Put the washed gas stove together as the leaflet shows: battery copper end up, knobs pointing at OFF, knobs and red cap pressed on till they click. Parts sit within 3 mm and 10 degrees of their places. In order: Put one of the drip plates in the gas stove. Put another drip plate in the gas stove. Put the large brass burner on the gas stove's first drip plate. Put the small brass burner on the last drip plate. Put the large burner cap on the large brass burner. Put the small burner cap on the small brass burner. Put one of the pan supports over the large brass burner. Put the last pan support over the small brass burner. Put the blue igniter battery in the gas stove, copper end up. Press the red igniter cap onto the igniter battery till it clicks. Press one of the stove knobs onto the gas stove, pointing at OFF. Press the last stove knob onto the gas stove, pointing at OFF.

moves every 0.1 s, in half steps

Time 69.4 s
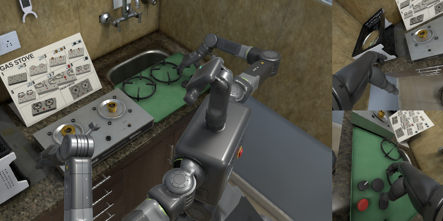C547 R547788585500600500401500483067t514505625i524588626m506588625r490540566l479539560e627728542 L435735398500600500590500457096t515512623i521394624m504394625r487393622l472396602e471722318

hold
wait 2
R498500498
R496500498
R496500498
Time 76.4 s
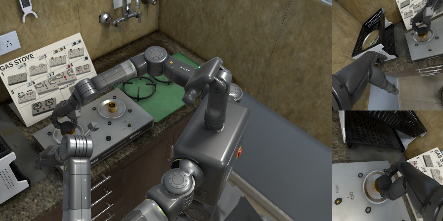C547 R415774476500600500400500501048t515514624i523577625m506577625r490543556l478541551e505718520 L435735398500600500590500457096t515512623i521394624m504394625r487393622l472396602e471722318

R502506502
R502502500
hold
hold
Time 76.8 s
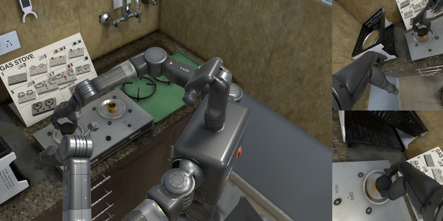C547 R415776475500600500400500501048t515514624i523577625m506577625r490543556l478541551e505719520 L435735398500600500590500457096t515512623i521394624m504394625r487393622l472396602e471722318

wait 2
R504496502
R506496504
R506494504
hold
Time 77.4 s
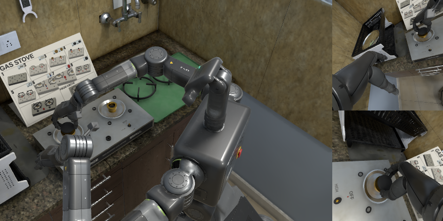C547 R416776476500600500400500501048t515514624i523577625m506577625r490543556l478541551e506719521 L435735398500600500590500457096t515512623i521394624m504394625r487393622l472396602e471722318

R504496500
hold
hold
R502500502
R502504504
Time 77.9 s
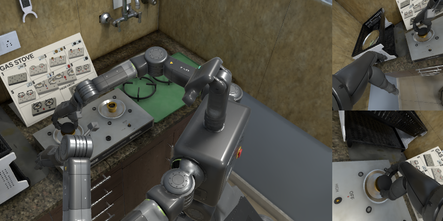C547 R416776476500600500400500501048t515514624i523577625m506577625r490543556l478541551e506719521 L435735398500600500590500457096t515512623i521394624m504394625r487393622l472396602e471722318

R500508504
R502508502
R502508500
R502508500
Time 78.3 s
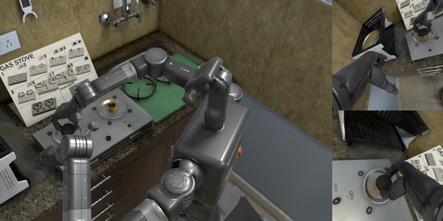C547 R416778476500600500400500501048t515514624i523577625m506577625r490543556l478541551e506720521 L435735398500600500590500457096t515512623i521394624m504394625r487393622l472396602e471722318

R502508500
R504508500
R504506502
hold
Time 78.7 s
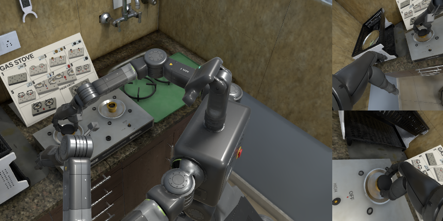C547 R416779476499600500400499501048t515514624i523577625m506577625r490543556l478541551e505721521 L435735398500600500590500457096t515512623i521394624m504394625r487393622l472396602e471722318

R502498502500500500500
hold
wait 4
R504496502t500516498i500493499m500493499
Rt500507500i500497500m500497500
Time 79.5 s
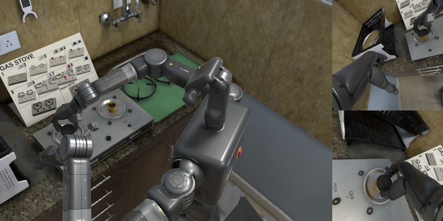C547 R416779476500600500400500501048t515514624i524577625m506577625r490543556l478541551e505721521 L435736398500600500590500457096t515512623i521394624m504394625r487393622l472396602e471722318

Rt500499500i500501500m500500499
R502494500t500499500m500501500
R502492500t500498500i500502500m500502500
R504488500t500498500i500502500m500502500
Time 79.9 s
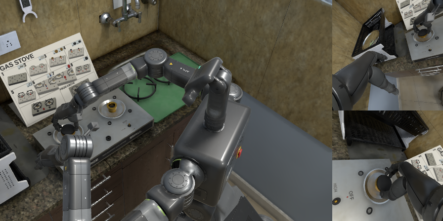C547 R416778476500600500400500501053t515511625i524579626m506579625r490543556l478541551e506721521 L435735398500600500590500457096t515512623i521394624m504394625r487393622l472396602e471722318

R508470505t500496500i500505500m500505500
R519450515t500497500i500505500m500506500r500499502l501498503
R543452539500502500500i500504500r500498506l500498505
R569466561500504500500r500498505l500499504
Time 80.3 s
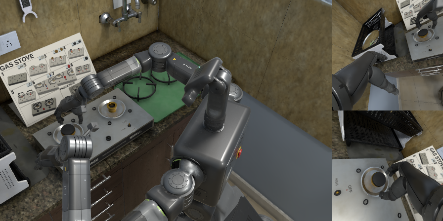C547 R422770481499600501400499502061t515508625i524584626m506585625r490541560l478539554e509717526 L434736398500600500590500457096t515512623i521394624m504394625r487393622l472396602e471722318

R582484574r500497504l500500502e568482579
R586494575498502498500t500501500r500498503l500500502e574486574
R586504573498502498500r500499503
R586506573500504498500
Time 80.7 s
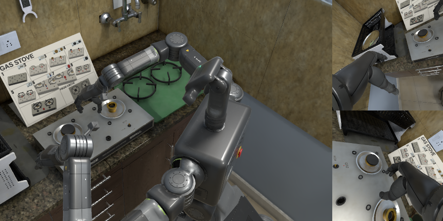C547 R437769495499600500400499503061t515508625i524584626m506585625r490539563l478539557e525715543 L435735398500600500590500457096t515512623i521394624m504394625r487393622l472396602e471722318

R586508573r500500502l501500502
R586506575500502498500r500501502
R586506575500502500500e600500548
R586506573500504500500l500500501
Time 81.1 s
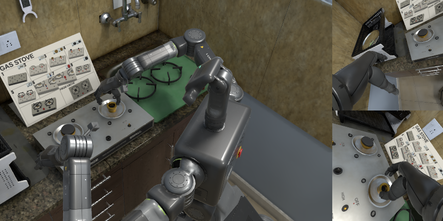C547 R455771511499600500400499505061t515509625i524584626m506585625r490540566l479539558e545716554 L435736398500600500590500457096t515512623i521394624m504394625r487393622l472396602e471722318

R586506573l500500501
R586508575500502498500
R586506573500502498500
R584506572500504498500
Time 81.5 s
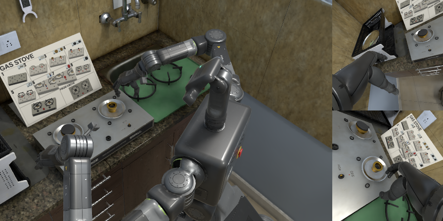C547 R473773526499600500400499508061t515509625i524584626m506585625r490540566l479539559e569719560 L435735398500600500590500457096t515512623i521394624m504394625r487393622l472396602e471722318

R582506574
R584506576
R584506572500502500500
R584506572500504500500
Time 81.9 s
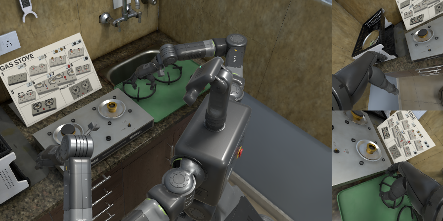C547 R491774542499600500400499509061t515509625i524584626m506585625r490540566l479539559e592722559 L435735398500600500590500457096t515512623i521394624m504394625r487393622l472396602e471722318

R582506574
R582506574500504498500
R582506574
R582506574500502500500e574514466
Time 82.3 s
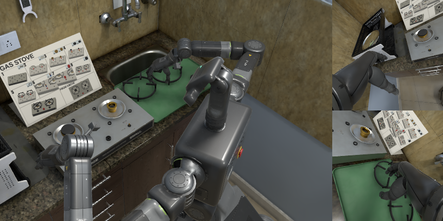C547 R509776557500600500401500512061t515509625i524584626m506585625r490540566l479539559e611724552 L435735398500600500590500457096t515512623i521394624m504394625r487393622l472396602e471722318

R582508574500502500500e567518463 Le498506502
R582508572500504498500e556514468
R582504574e548510470
R582506574500502500500e540510471
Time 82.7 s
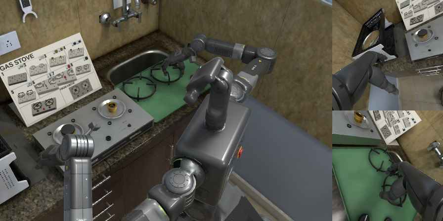C547 R529777575500600500401500514061t515509625i524584626m506585625r490540566l479539559e624727545 L435735398500600500590500457096t515512623i521394624m504394625r487393622l472396602e471722318

R582506574500502500500e534510473
R580508572500504498500e526508478
R580512572e519508480
R578516568e513510487
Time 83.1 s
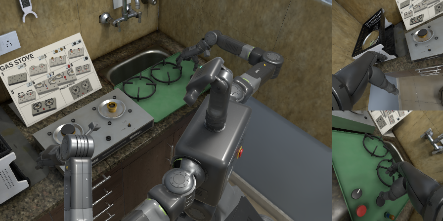C547 R545779588500600499401500516061t515509625i524584626m506585625r490540566l479539559e630729540 L435735398500600500590500457096t515512623i521394624m504394625r487393622l472396602e471722318

R565522561502502500500e507508491
R552528550e502506498
R535530531500502498500e500504498
R517530517500502498500
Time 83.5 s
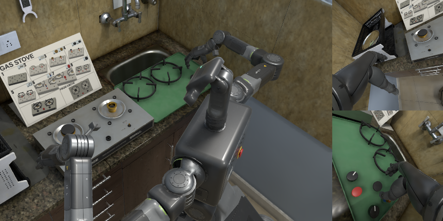C547 R557785599500600499401500517061t515509625i524584626m506585625r490540566l479539559e630731539 L435735398500600500590500457096t515512623i521394624m504394625r487393622l472396602e471722318

R504518506
hold
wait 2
R498498500
hold
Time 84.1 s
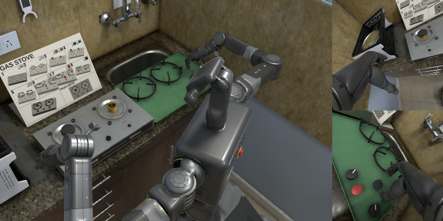C547 R558788600500600500402500518061t515509625i524584626m506585625r490540566l479539559e630731539 L435735398500600500590500457096t515512623i521394624m504394625r487393622l472396602e471722318

R496510498
R494530498t500505500i500498500m500497500r500500499
R494548498t500502500m500498500r499500500
R496554500t500503500r499500500
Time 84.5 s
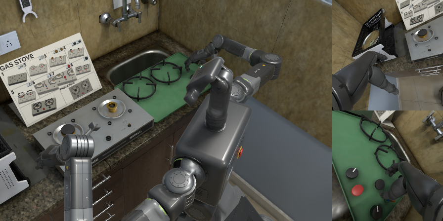C547 R557794600500600500402500518056t515512625i524583626m506583625r490540566l479539559e629731540 L435735398500600500590500457096t515512623i521394624m504394625r487393622l472396602e471722318

R496548500t501509499i499495499m500495499r500500498l500500498
R498536500t500502500i500499500m500499500r501500500l501500500
R498522498t500508499i500495499m500495499r500500499l501500499
R498508498t499496500i500501500m500501500r500500501l500500501
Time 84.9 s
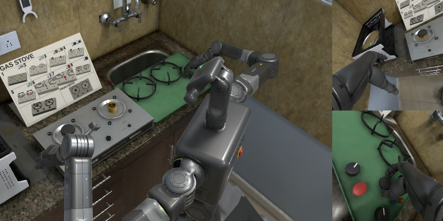C547 R557802600500600499402500518049t515516624i524580625m506580625r490540565l479539559e628731541 L435735398500600500590500457096t515512623i521394624m504394625r487393622l472396602e471722318

Rt500496500i500501500r500500501
hold
hold
hold
hold
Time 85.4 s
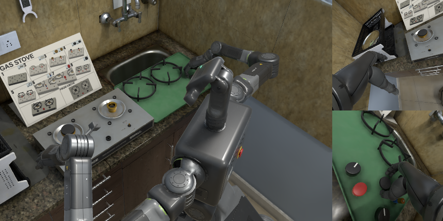C547 R557802600500600500402500518053t515513624i524581625m506581625r490540566l478539559e628731541 L435735398500600500590500457096t515512623i521394624m504394625r487393622l472396602e471722318

R494498498
R494500496
hold
R498498498
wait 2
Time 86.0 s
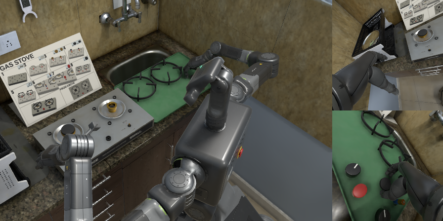C547 R556802599500600500402500518053t515513624i524581625m506581625r490540566l478539559e627731542 L435735398500600500590500457096t515512623i521394624m504394625r487393622l472396602e471722318

Rt500506500i500495500m500496500
hold
Ri500495500m500496500
Rt500504500i500495500m500496500
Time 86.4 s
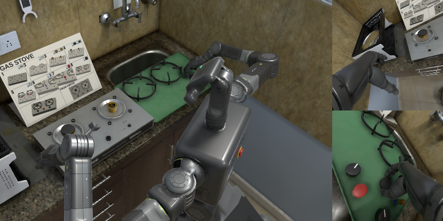C547 R557802599500600500402500518044t515518624i524576625m506577625r490540566l478539559e627731542 L435735398500600500590500457096t515512623i521394624m504394625r487393622l472396602e471722318

Rt500499500i500495500m500496500
Rt500498500i500495500m500496500
Ri500496500m500496500
Ri500496500m500496500
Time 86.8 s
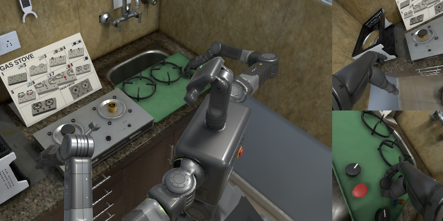C547 R557802599500600500402500518040t515516624i524571625m506572625r490540566l478539559e627731542 L435735398500600500590500457096t515512623i521394624m504394625r487393622l472396602e471722318

Ri500495500m500496500
Ri500501500m500496500
Rm500496500
Rt500502500i500499500m500501500
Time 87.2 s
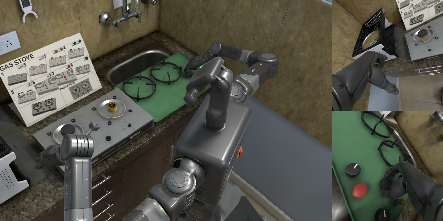C547 R556802599500600500402500518038t515516624i524570625m506568625r490540566l478539559e627731542 L435735398500600500590500457096t515512623i521394624m504394625r487393622l472396602e471722318

Rt500508499i500495499m500498499r500500499
Rt501514498i499492498m500496498r500500497l501500497
Ri499494499
R498496500t501513498i499494499m500494498r500500497
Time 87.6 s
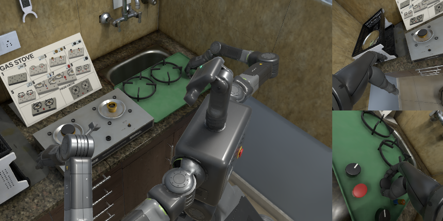C547 R557803599500600500402500518034t515518624i524567625m506568625r490540563l479539557e627731542 L435735398500600500590500457096t515512623i521394624m504394625r487393622l472396602e471722318

R498484500i499493499r500500497l501500498
R498464498t501513498m500493498l501500498
R481448485t501514498r500500497l500500498
R457440463t501515497i499492498r500500497l500500498
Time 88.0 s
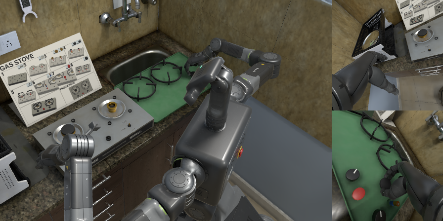C547 R554795598500600500402500518034t515518624i523567625m506568625r490540560l479540554e629730541 L435735399500600500590500457096t515512623i521394624m504394625r487393622l472396602e471722318

R433444445t501517497m500493498l500500498e502498498
R421456434t501518497i499491498m500492498r500501498l500501498
R414466429
R414474427r499501499l500501499
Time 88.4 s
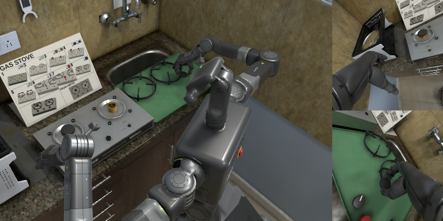C547 R538786584500600500402500518033t515519624i524566626m506568625r491540558l479540552e628729542 L435735398500600500590500457096t515512623i521394624m504394625r487393622l472396602e471722318

R412476427i499491497r499501499l500501499
R412478429
R412478429
R414476427r500501499
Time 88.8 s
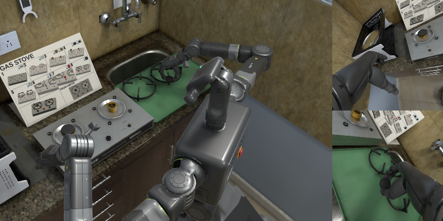C547 R521782570500600500402500518033t515519624i524566625m506568625r490541557l478541551e620726548 L435735398500600500590500457096t515512623i521394624m504394625r487393622l472396602e471722318

R414476427
R414478427
R412478427
R412478427
